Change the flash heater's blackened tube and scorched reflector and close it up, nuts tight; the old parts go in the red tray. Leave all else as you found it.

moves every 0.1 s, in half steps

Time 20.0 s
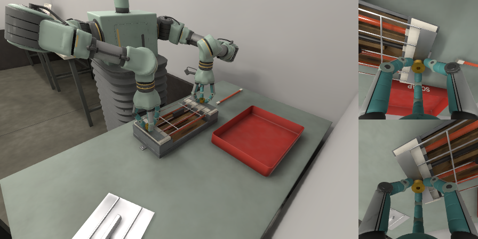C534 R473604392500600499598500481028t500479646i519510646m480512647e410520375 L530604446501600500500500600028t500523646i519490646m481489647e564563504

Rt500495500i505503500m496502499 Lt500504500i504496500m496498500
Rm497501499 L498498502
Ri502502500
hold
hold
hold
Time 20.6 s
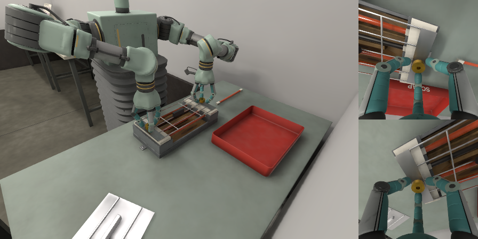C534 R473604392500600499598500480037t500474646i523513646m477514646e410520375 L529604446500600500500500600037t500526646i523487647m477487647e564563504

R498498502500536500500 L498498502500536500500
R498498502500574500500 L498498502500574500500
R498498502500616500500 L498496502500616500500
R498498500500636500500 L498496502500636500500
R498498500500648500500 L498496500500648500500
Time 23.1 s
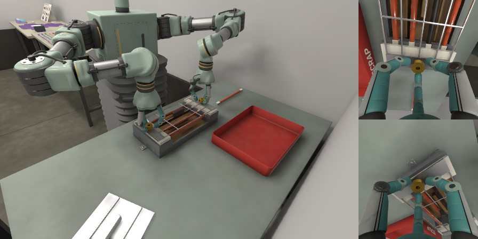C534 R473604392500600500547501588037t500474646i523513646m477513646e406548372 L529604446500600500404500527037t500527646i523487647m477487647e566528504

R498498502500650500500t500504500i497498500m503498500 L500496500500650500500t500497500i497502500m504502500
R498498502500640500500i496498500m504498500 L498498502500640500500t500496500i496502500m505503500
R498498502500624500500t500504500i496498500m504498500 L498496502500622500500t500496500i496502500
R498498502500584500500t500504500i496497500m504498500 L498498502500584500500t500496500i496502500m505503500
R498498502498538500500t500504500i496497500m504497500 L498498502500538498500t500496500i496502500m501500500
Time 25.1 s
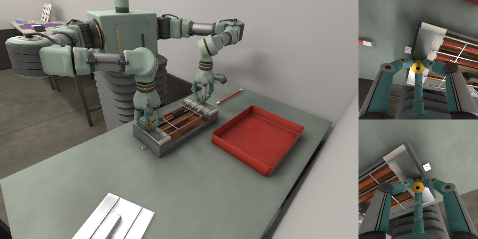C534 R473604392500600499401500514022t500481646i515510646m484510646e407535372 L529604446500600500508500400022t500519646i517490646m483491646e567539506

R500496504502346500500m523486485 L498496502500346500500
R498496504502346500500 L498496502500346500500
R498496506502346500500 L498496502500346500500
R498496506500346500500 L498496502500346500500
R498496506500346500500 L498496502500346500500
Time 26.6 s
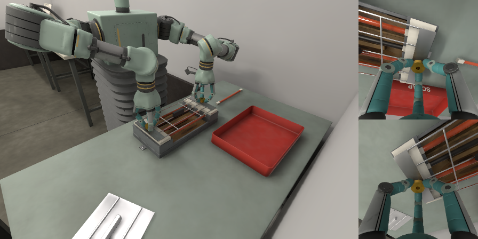C534 R473603392500600499598500479024t500480646i515511646m482511646e410519375 L530604446500600500499500600024t500520646i517491646m482491647e564562505

Rt500498500i502501500m499501500 Lt500502500i502499500m498499500
Rt500497500i503501500m499502500 Lt500503500i502498500m498499500
Rt500496500i504501500m498502500 Lt500503499i503498499m497498499
Rt500496500i506502500m497502499 Lt500503499
Rt500497500i505501500m497501500 Lt500501500i502499500
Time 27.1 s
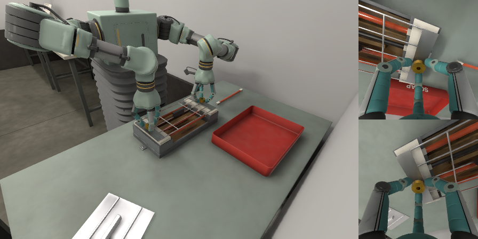C534 R473603392499600499598501482034t500475646i521513646m478513646e410519376 L529604446500600500496500600032t500525645i521488646m479489646e564563504

R500498500m498500500 Lt500501500i502499500m498498500
Rt500499500 Lt500501501i502499501
hold
Lt500501501
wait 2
R498498502500536498500 L500496502500536500500
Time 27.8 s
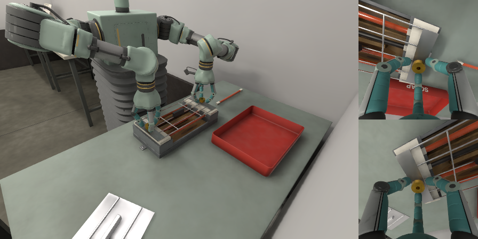C534 R473603392499600499598501481037t500474646i523513646m477513646e410519376 L529604446500600500496500600036t500526647i523487647m477487646e564563504

R498498502500574498500 L500496502500574500500e504484502
R498498502500616498500 L500496502500616498500
R498496500500636500500 L498498502500636498500
R498496500500648500500 L498498502500648498500
R498498500500652500500 L496498502502652500500
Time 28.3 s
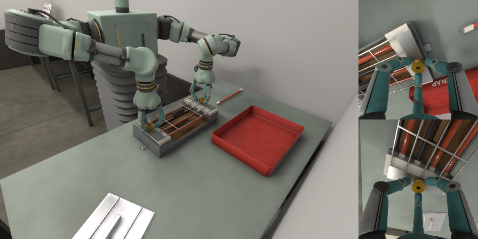C534 R473603392500600500551500414037t500474646i523513646m477513646e409522375 L530604446501600499572500569036t500526647i523487647m477487646e566557505

R498498502500654500500 L498498502502654500500
R498498502498654500500 L498498500502654500500
R498498502498654500500 L498498502500654500500
R498498502498654498500 L498496502500654500500
R498498502500654498500 L498496502500654500500
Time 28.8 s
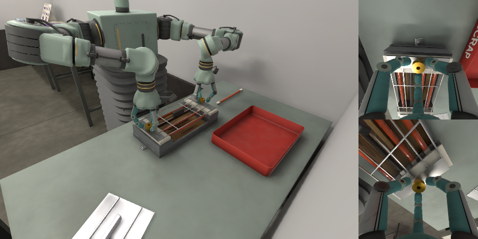C534 R473603392500600499447499415037t500474646i523513646m477513646e408527374 L530604446500600500594500467036t500526647i523487647m477487646e567548506

R498496502500654498500 L498496502500654500500
R498496500500654500500 L498498500500654500500
R498498500500654500500 L498498500500654500500
R498498502500654500500 L498498502500654500500
R498498502498654500500 L498496502500654500500
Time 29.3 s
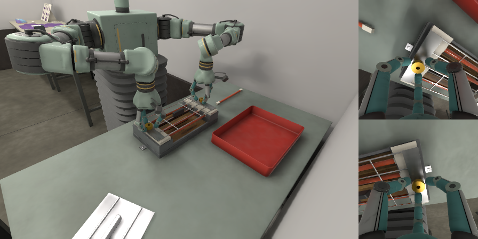C534 R473603392500600500400500509037t500474646i523513646m477513646e407533373 L529604446500600500513500401036t500526647i523487647m477487646e567540505

R498498502498654500500 L498496502500654498500
R498498502498654500500 L498496502500654498500
R498498502500654498500 L498498502500654498500
R498498502500654498500e502544500 L498498502500652500500
R498498500500654498500 L500498500500652500500
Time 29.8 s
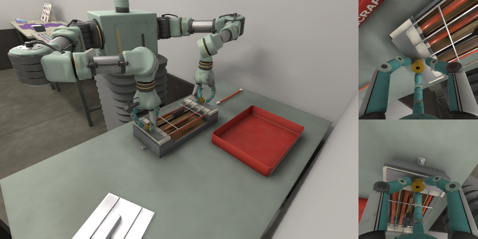C534 R473603392500600499462501593037t500474646i523513646m477513646e406540372 L529604446500600500418500443036t500526647i523487647m477487646e566532505

R498498500500654500500 L500498500502654500500
R498498502500654500500 L498496502502654500500
R498498502500654500500 L498496502500654500500
R498498502500654500500 L498498502500654500500
R498498502500652500500t500504500i497498500m503498500 L498498502500652500500t500495500i496502500m503502500
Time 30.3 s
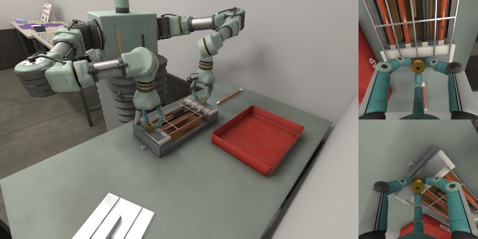C534 R473603392500600500565500576037t500474646i523513646m477513646e406549372 L529604446500600500412500547036t500526647i523487647m477487646e565526504

R500498502500642500500i496498500m504498500 L498498502500642498500m504502500
R500498502498624500500t500504500m504498500 L498496502500624500500t500494500i495502500
R498496500498582500500t500504500i496498500m504498500 L498496500500584500500t500495500i495502500m504502500
R498496502500538500500t500504500i496498500m504497500 L500498500500538500500t500495500i496502500m504502500
R498496502500478500500t500499500i496498500m499500500 L498498502500478500500t500500499i500501499m504502500
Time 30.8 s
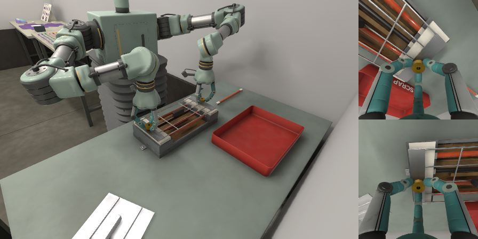C534 R473603392500600499598501519027t500479647i518511647m481511647e407555373 L529603446500600500460500591026t500520648i518489647m481489647e564522504

R500498502500428500500t500501500i500499500m501499500 L500498502500428500500t500494497i494505497m506503497
R500498502500386500500t500509496i491494495m512493494 L500498502500388500500t500485493i484510491m515509492
R498498502500362500500t500517492i482489488m521488488 L498498502500364500500t500482492i480511489m518512489
R498498502500352500500i482489489 L498496502500352500500m516512490
R498496502500348500500m520491489 L498496502498346500500
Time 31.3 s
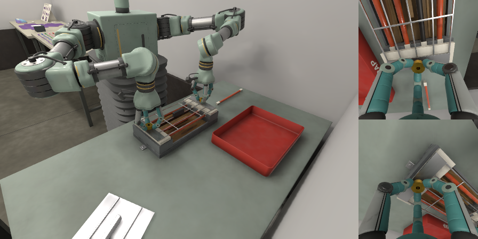C534 R473604392500600499552501586023t500480646i516510645m482508646e406549372 L529604446500600500405500532023t500519647i517490646m484489646e565526504

R498496502500346500500t500516492i482488489m522491488 L498496502498346500500t500483492i480511489m517514489
R498494502500346500500t500518491i479487487m524489486 L498496502500346500500t500481490i478513486m519515487
R498496502500346500500t500520490i477485485m526488484 L498496502500346500500t500479489i475514484m521517485
R498496504500346502500m527487484 L498496502500346500500t500478488i474515483m523517484
R498494504500346502500i476485484m526488484 L498496502498346500500t500480490i477513486m520516486
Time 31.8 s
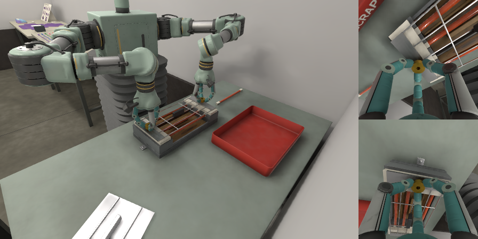C534 R473604392500600499447501585023t500481646i516510645m483508646e406541372 L530604446500600500428500430022t500518646i516490646m484489646e567533505

R498494504500346502500 L498496502498346500500t500478489i475515484m522517484
R498494502500346500500 L498496502500346500500m522518484
R498496504500346500500 L498496502500346500500
R498496502500346500500 L496496502500346500500t500478488
R498494504500346500500 L496496502500346500500
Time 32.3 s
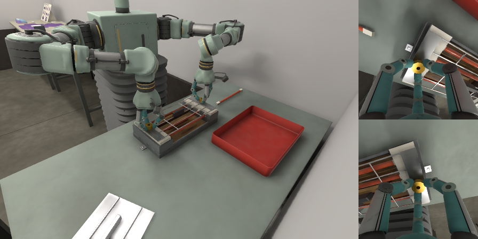C534 R473604392500600499400500492023t500481646i516510646m483509646e407533373 L530604446500600500529500404022t500519647i516490646m484489646e567540506

R498496504502346500500 L496496500500346500500
R498496504502346500500 L498496500500346500500
R498496502500346502500 L498496500500346500500
R498494502500346500500 L498496500498346500500
R498496502500346500500 L498496500498346500500
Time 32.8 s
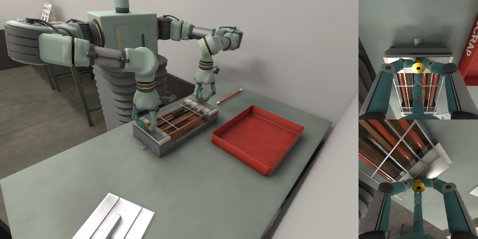C534 R473603392500600499461499408023t500482646i516510646m483509646e408527374 L530603446500600500598500483022t500518647i516490646m484489646e567547506

R498496502500346500500 L498496500498346500500
R498496502500346500500 L498496500500346500500
R498496504500346502500m526489484 L498496500500346500500
R498496504500346502500 L498496500500346500500i476515484m522519484
R500496504500348502500 L498496500498348500500
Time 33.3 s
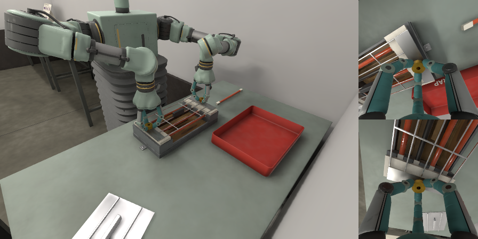C534 R473603392500600499564500423023t500482646i516511646m483510646e409522375 L529603446500600500560500580022t500519647i516490646m483490646e566556505

R500496504500358500500 L498496500498360500500
R500496504500376500500t500514493i481488489m521491489 L500496500498378500500t500483492i481512489m517513489
R500496504500416500500t500505498i493496497m508497497 L500496502500416500500t500494498i493504497m506505497
Rt500499500i501500500m500501500 Lt500501500i501500500m500499500
R498496504t500498500i502501500m499501500 Lt500502500i502499500m498499500
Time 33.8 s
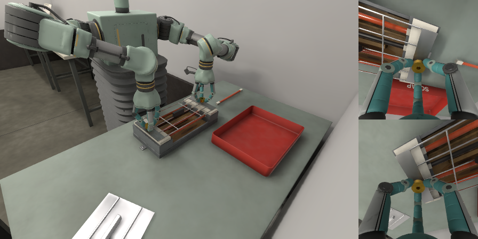C534 R473603392500600499598500481026t500480646i517512646m480510647e410519376 L529603446500600500497500600026t500521647i518489647m482488646e564562504

Rt500497499i503501500m499502499 L498498502t500503500i502498500m497499500
R498496502500500500500t500497499i504501500m498502499 Lt500503499i503498499m496499499
Lt500505499i504497500m495498500
Ri502501500 Li503498500m497499500
Rt500499501i501501500 Lt500502500
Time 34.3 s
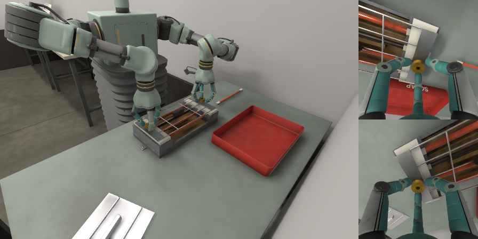C534 R473603392500600499598500481034t500476646i521513646m478512646e410519376 L529603446500600500497500600036t500526646i522486646m478487646e564562504

Rt500498501i502501500 Li501500500
Rt500498501m499501501
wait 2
R498498502500534500500t500499500 L498498502500534500500
R498498502500568500500 L498498502500572500500
R498498502500606500500 L500496502500610500500
R498498502500626498500 L500496500500630500500
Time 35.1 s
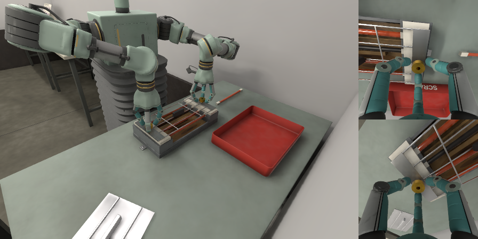C534 R473603392500600499588500453037t500474646i522514646m477513647e410520375 L529603446500600500528500596036t500526646i523487646m477487646e565560505

R498498500500636498500 L500496500500640500500
R498498500500640498500 L498498500500644500500
R498498502500640500500 L498498502500646500500
R498498502500642500500 L498498502500646500500
R498498502500642500500 L498496502500646500500
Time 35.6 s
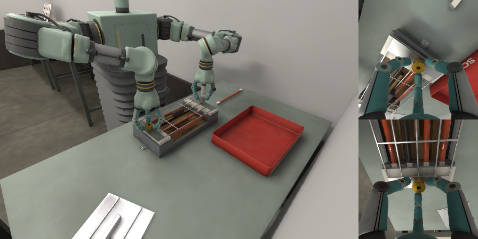C534 R473603392500600500510500401037t500474646i522514646m477513647e408524374 L530603446500600500596500527036t500526646i523487646m477487646e567551505

R498498502500642500500 L498496502500646500500
R498498502500642500500 L498496502500646498500
R498496500498642500500 L498498502500646498500
R498498500498642500500 L498498502500646500500
R498496500498640500500 L498498502500646500500
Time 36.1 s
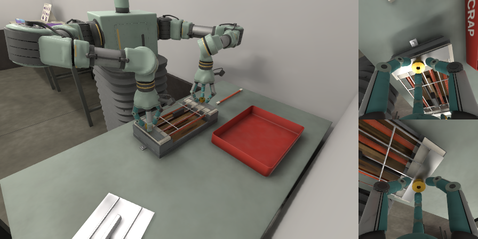C534 R473603392499600499421499439037t500474646i522514646m477513647e407529373 L529603446501600500572500430036t500526646i523487646m477487646e567543506

R498498502500640498500 L498498500500646500500
R500498502500640498500 L498498500500646500500
R498498502500642498500 L498496500500646500500
R498498502500640500500t500503501i498498501m504498500 L498496502500644500500t500496500i497502500m502501500
R498498502500630500500t500504501i497497501m505498500 L498496502500634500500i496502500m503502500
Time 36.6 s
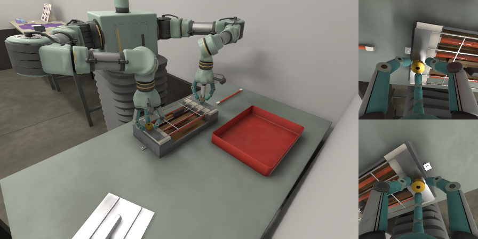C534 R473603392500600499406500534036t500474647i522513646m477513647e406535372 L529603446500600500476500403035t500525646i522487646m478487646e567536505

R498498502500614500500t500505500i497497500m505497500 L498498502500618498500t500495500i496502500
R498498502500576500500t500506500i495497500m505497500 L498498502500580498500t500496500i496502500m503502500
R498498502500536500500t500506500i495497500m505497500 L498498502500536500500t500496500i496503500m503502500
R498498502500480500500t500501500i495497500m505497500 L498496502500478500500t500495500i501500500
R498498502500434500500t500506497i494497497m506496497 L498496502500432500500t500499499i499502499m501500500
